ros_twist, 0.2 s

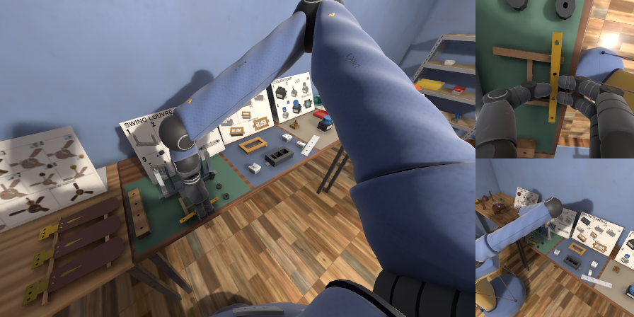R 500 45 23, -1 0 -100, -90 -44 1, 7, tips 0 -16 158, 15 13 160, -15 13 160. Base. Camera 138 -22 589, 73 -17 -66, -23 -97 0

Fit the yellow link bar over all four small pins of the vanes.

twist: {linear: {x: 0.002, y: 0.001, z: 0.078}, angular: {x: 0.00, y: 0.00, z: 0.00}}
gripper: {position: 0.003}
thumb: {thumb_x: 0.000, thumb_y: 0.000, thumb_z: 0.000}
index: {index_x: 0.000, index_y: 0.000, index_z: 0.000}
middle: {middle_x: 0.000, middle_y: 0.000, middle_z: 0.000}
cmd_vel: {linear: {x: 0.000, y: 0.000}, angular: {z: 0.00}}
